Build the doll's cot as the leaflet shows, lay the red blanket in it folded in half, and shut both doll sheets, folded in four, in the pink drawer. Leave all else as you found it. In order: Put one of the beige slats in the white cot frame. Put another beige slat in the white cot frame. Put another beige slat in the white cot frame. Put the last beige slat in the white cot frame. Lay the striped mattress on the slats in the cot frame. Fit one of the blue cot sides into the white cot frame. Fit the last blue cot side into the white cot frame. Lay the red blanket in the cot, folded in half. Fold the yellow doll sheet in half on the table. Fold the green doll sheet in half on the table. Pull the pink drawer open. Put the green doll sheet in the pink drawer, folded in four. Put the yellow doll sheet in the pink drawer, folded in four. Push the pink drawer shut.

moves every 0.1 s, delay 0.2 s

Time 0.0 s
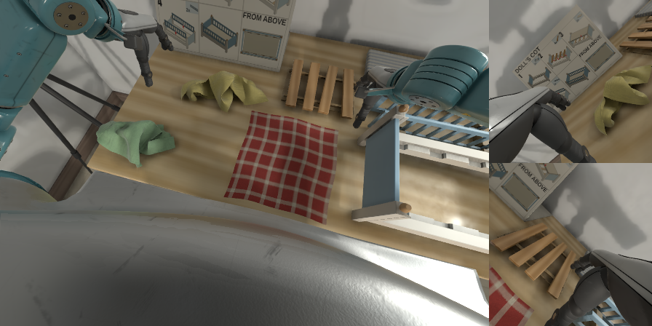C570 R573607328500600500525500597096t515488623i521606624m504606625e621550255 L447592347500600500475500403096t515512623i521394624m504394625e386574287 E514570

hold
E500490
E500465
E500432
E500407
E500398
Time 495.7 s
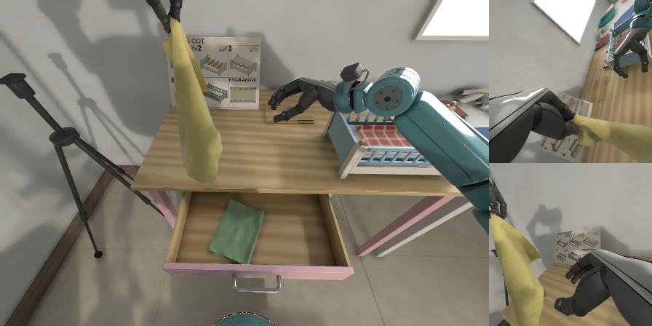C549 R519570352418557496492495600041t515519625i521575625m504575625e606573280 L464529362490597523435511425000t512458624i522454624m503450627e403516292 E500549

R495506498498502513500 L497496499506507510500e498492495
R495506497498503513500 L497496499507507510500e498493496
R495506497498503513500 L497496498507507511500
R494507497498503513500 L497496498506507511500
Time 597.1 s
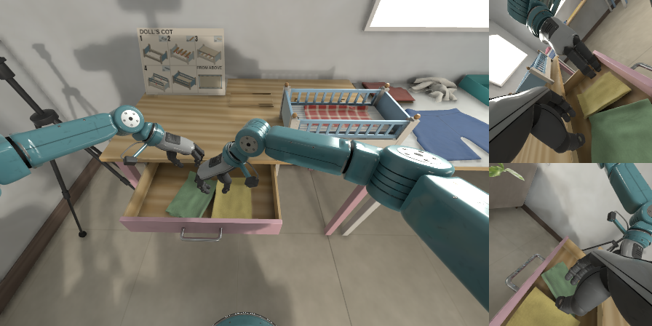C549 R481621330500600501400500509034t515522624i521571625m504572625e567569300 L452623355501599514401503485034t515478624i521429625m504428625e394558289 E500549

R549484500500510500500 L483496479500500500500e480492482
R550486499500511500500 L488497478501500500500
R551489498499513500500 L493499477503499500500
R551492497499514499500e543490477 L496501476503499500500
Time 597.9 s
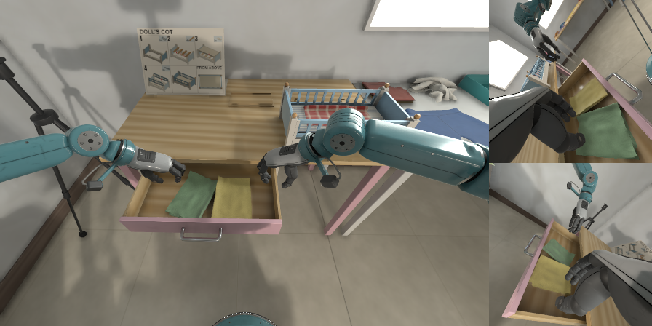C549 R520610329500600500409500540034t515522624i521571625m504572625e606561285 L443620338501598519401504485034t515478624i521429625m504428625e377553273 E500549

R551492497500515500500 L500502474503500500500
R548493498499513499500 L500501475503500500500
R530496499499508499500 L500501484502500500500
R511499499
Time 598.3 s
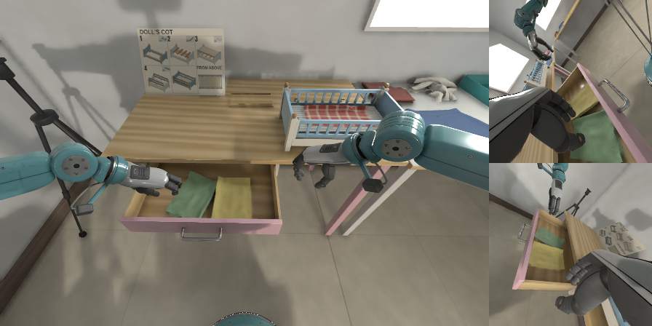C549 R545607327500600501421499561034t515522624i521571625m504572625e620557271 L442621326500597525401504484034t515478624i521429625m504428625e372552265 E500549

hold
R499500501500500500500
hold
R500500500 L505503494t500495500i500504500m500504500
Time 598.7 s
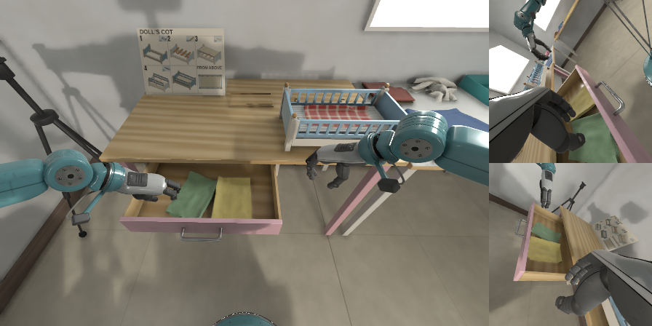C549 R550606327500600500424500565034t515522624i521571625m504572625e624555265 L442621323500597526401505484034t515478624i521429625m504428625e370552262 E500549

L513511482
L518517472i500504500m500504500
L520518470t500496500i500504500m500504500
L520518470t500497500i500504500m500504500
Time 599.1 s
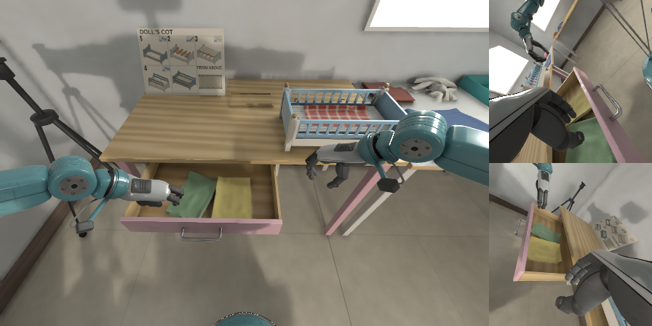C549 R550606327500600500424500565034t515522624i521571625m504572625e624555266 L446624318500597526401504484027t515474624i521432625m504432625e370553262 E500549

L520519471t500497500i500504500m500504500
L520519473t500497500i500504500m500504500
L520519477t500497500i500504500m500504500
L519520480t500497500i500504500m500504500e508519505
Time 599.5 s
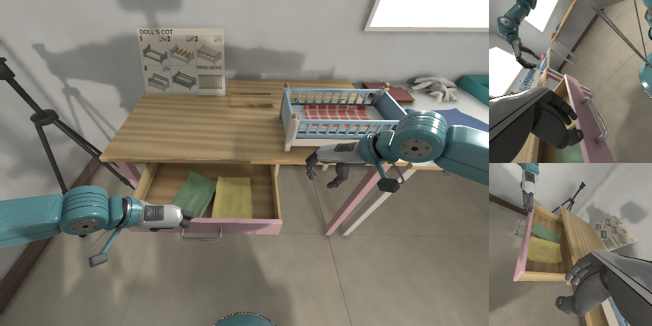C549 R550606327500600500424500565034t515522624i521571625m504572625e624555266 L453631307500597526401504484020t515471624i521436625m504436625e371558261 E500549

L517523482t500496500i500504500m500504500
L514523486i500504500m500504500
L510522491t499496500m500503500
L507521495t500498500m500501500
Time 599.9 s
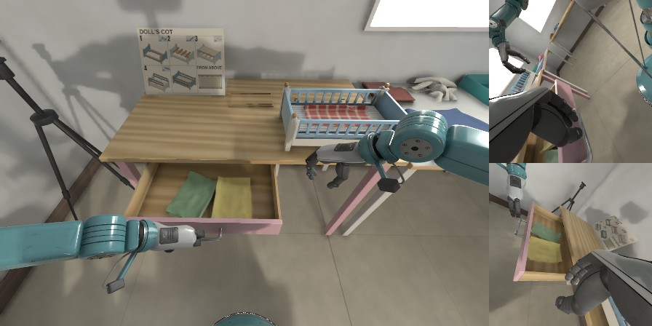C549 R550606327500600500424500565034t515522624i521571625m504572625e624555266 L462641297500597526401505484011t516467624i521441625m504441625e374566262 E500549

L504522497t501487496i500508497m500504498
L502522499t500499500i500501500m500501500
L501523500t501490497i500506498m500503499
L501518500t499504501i500497501m500499501
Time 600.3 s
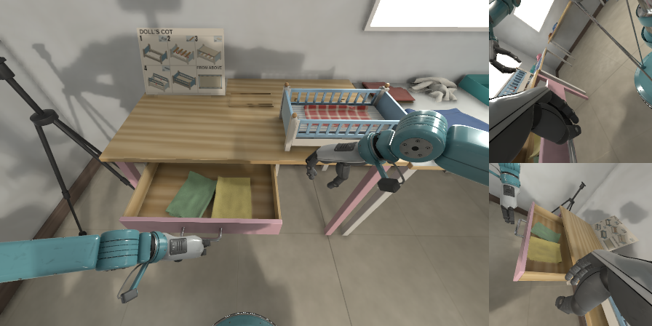C549 R550606327500600500424500565034t515522624i521571625m504572625e624555266 L464650295500597526401505484000t516459623i521447624m504444624e377573262 E500549

Lt500497499i500502499m500501500
Lt499505502i500497501m500498501
hold
hold
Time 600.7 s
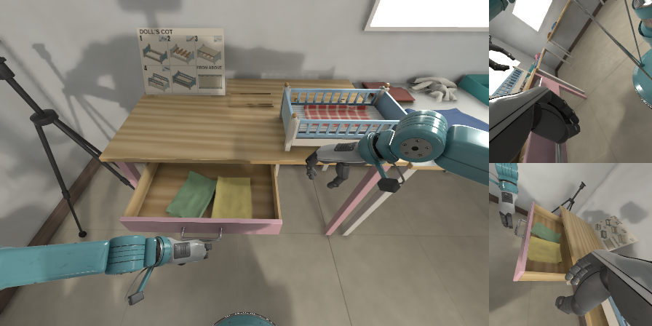C549 R550606327500600500424500565034t515522624i521571625m504572625e624555266 L465656295500597526401505484000t515459623i521446624m504445625e379577262 E500549

L500500504
L500500508
L500500509
L500500509
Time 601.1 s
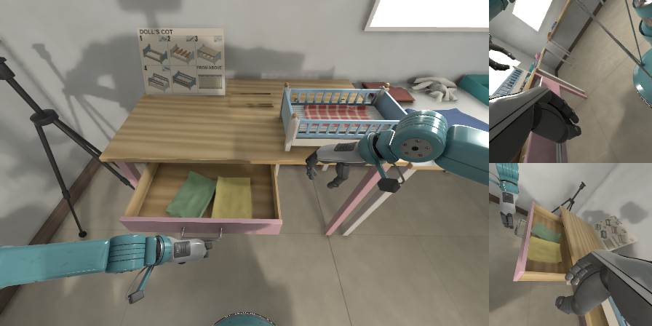C549 R550606327500600500424500565034t515522624i521571625m504572625e624555266 L465656296500597526401505484004t515463625i521444625m504443625e379577262 E500549

L500500509
L500500510
L500500516
L500500520
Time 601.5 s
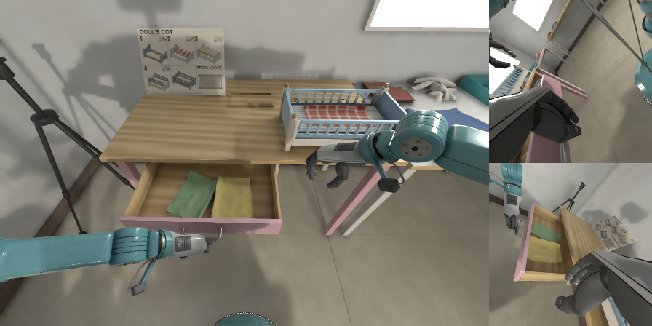C549 R550606327500600500424500565034t515522624i521571625m504572625e624555266 L465656299500597526401505484004t515463625i521444625m504444625e380576265 E500549

L500500523
L500500524
L500499525
L499499526m499498501
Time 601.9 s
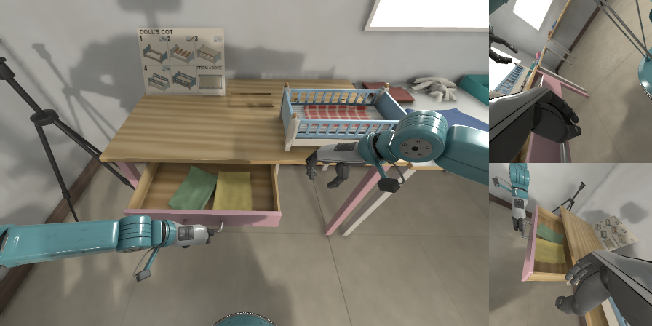C549 R550606327500600500424500565034t515522624i521571625m504572625e624555266 L465656307501597526401505484004t515463625i521444625m504445625e382575269 E500549

L500500526
L500500526
L500500525
L500499525
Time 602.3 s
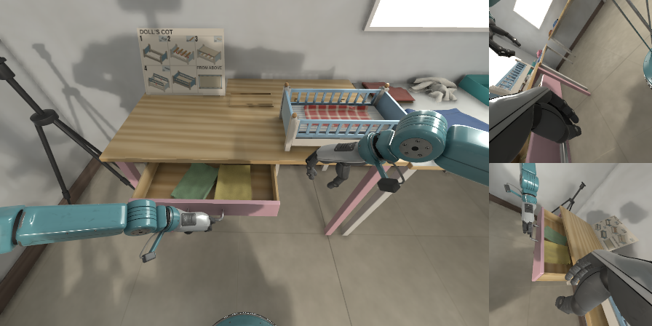C549 R550606327500600500424500565034t515522624i521571625m504572625e624555266 L465656316501597526401505484004t515463625i521444625m504444625e386572276 E500549

L500499525e514485521
L500499526m500498501
L500499526
L501500525
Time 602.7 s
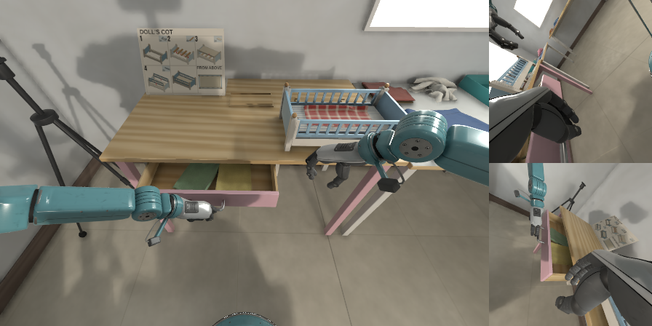C549 R550606327500600500424500565034t515522624i521571625m504572625e624555266 L466656325501597525401505484004t515463625i521444625m504444625e391567283 E500549

L501500525m499498501
L500499526e542466532
L499498528m499497501e540473525
L499498527e529487515
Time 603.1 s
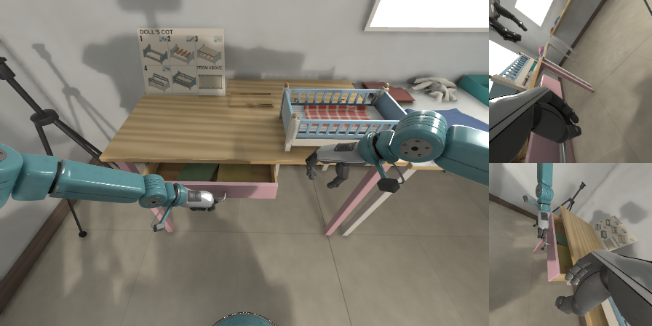C549 R550606327500600500424500565034t515522624i521571625m504572625e624555266 L466656335501597525401505484004t515463625i521444625m504444625e400558294 E500549

L500498526e518498508
L500498525e513503505
L500499523e511504503
L500499521e510505502
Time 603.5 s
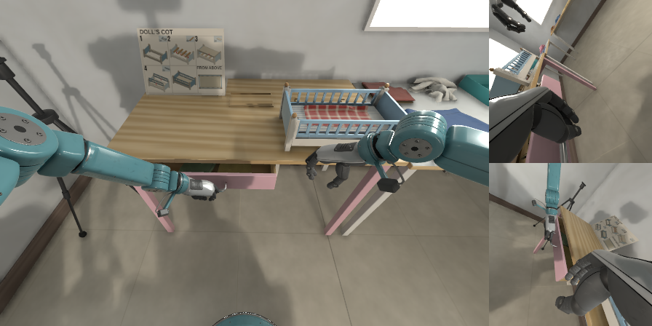C549 R550606327500600500424500565034t515522624i521571625m504572625e624555266 L466656345500597525401505484005t515463625i521444625m504443626e413552301 E500549

L500499518e508505501
L500498516e507505501
L500498514m499500500
L500499514
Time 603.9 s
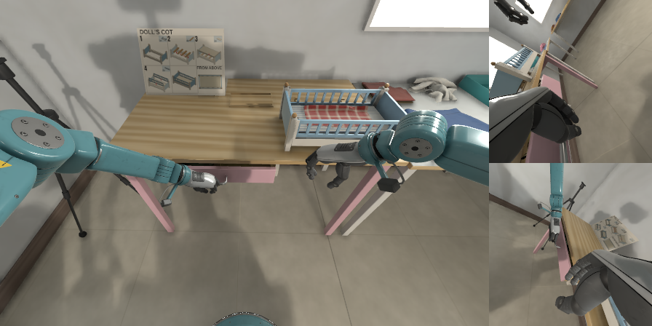C549 R550606327500600500424500565034t515522624i521571625m504572625e624555266 L466656352500597525401504484005t515463625i521444625m504443626e417554302 E500549

L500499513m500500499
L499498513
L499498509
Lm500500501
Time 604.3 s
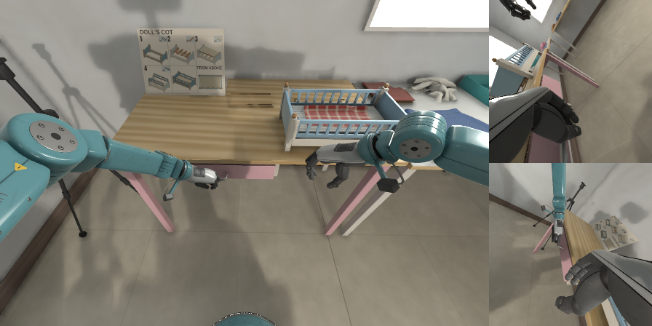C549 R550606327500600500424500565034t515522624i521571625m504572625e624555266 L466657356500597525401504484005t515463625i521444625m504443625e421556303 E500549

L500499503
hold
Lm499500500
L499499503
L499499505
L499499507
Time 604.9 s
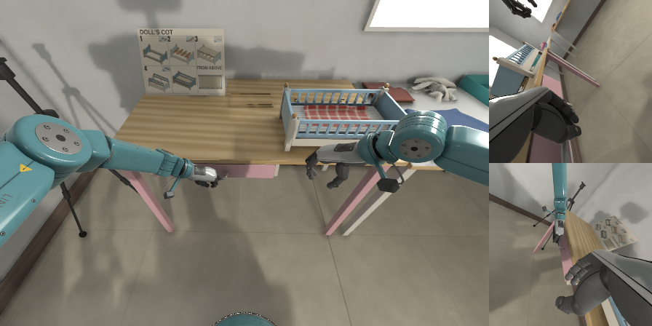C549 R550606327500600500424500565034t515522624i521571625m504572625e624555266 L466656358500597525401504484004t515463625i521444625m505444626e422557303 E500549

L499499508
L499499507
L499499507
L499499506
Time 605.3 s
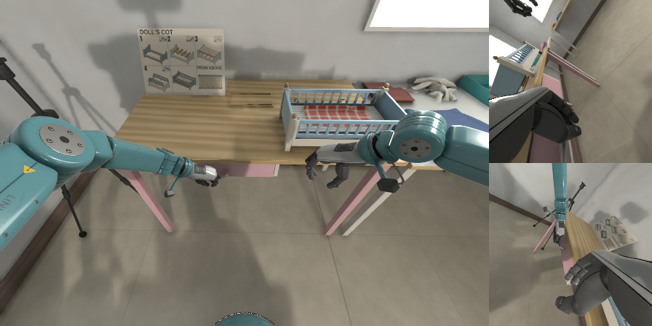C549 R550606327500600500424500565034t515522624i521571625m504572625e624555266 L466656359500597525401504484005t515463625i521444625m504444625e423557303 E500549

hold
hold
Le496502499
Le493504498
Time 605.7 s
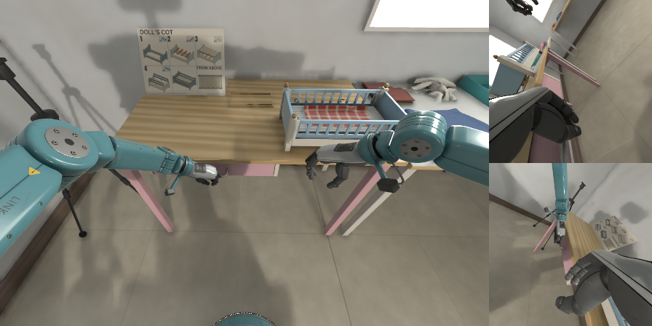C549 R550606327500600500424500565034t515522624i521571625m504572625e624555266 L467656360501597525401505485004t515463625i521444625m504444625e424558303 E500549

Le491506497
Le491507496
Lm499498500e491508496
Le491508495
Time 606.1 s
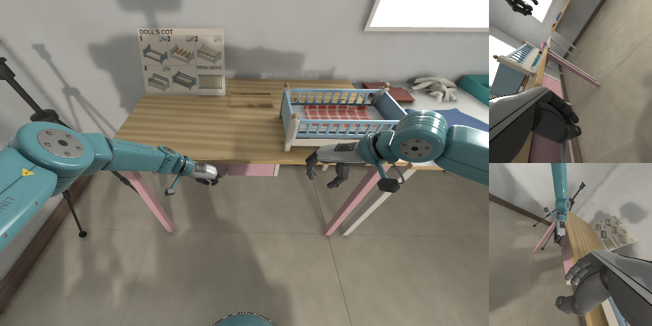C549 R550606327500600500424500565034t515522624i521571625m504572625e624555266 L467656360500597525401504485004t515463625i521444625m504444625e422560302 E500549

Le492508495
Le493508495
Le493509495
L499499504e493509495
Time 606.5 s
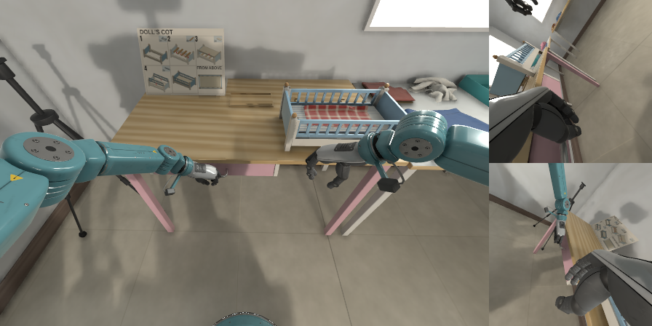C549 R550606327500600500424500565034t515522624i521571625m504572625e624555266 L467656360500597525401504485004t515463625i521444625m504444625e418563300 E500549

Le494510494
Le494511494
Lm500497501e495511494
L499499503m500498502e496512493
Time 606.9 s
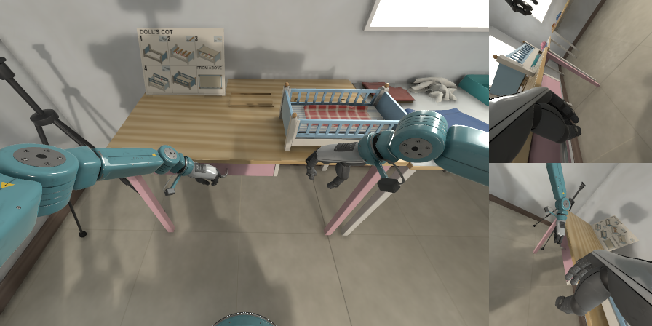C549 R550606327500600500424500565034t515522624i521571625m504572625e624555266 L467656360501597525401505485004t515463625i521444625m504444624e415567298 E500549

Le496513493
Lm499498502e497514493
Lm499498501e498514492
Lm499498500e499515492
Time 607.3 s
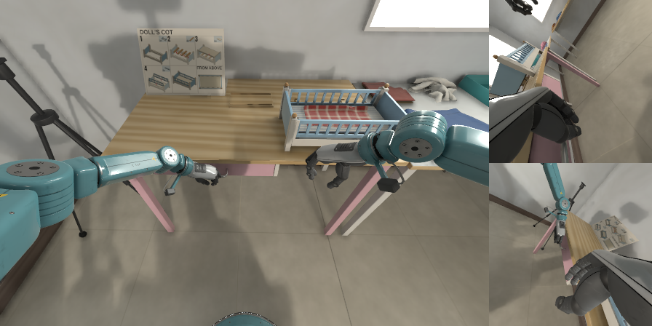C549 R550606327500600500424500565034t515522624i521571625m504572625e624555266 L467656361501597526401505485005t515463625i521444625m504444626e413572295 E500549

Le500516492
Le502516491
Le503516491
Le505517491
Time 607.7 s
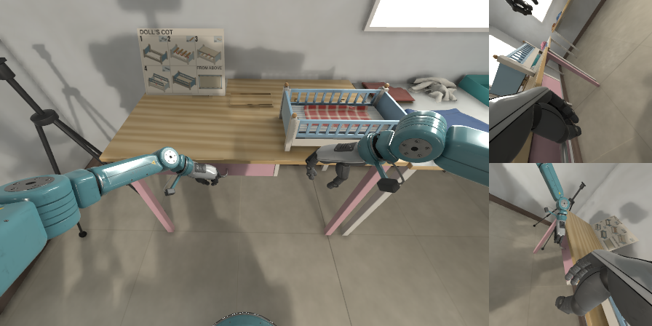C549 R550606327500600500424500565034t515522624i521571625m504572625e624555266 L467656361501597526401505485005t515463625i521444625m504444625e412578292 E500549

Le506517491
Le508517491
Rt500498500i500503500m500502500 L499499502t500502499i500498500m499496500e509516491
Rt500492500i500509500m500508500 L499499495t500507500i500492500m499490500e499513489
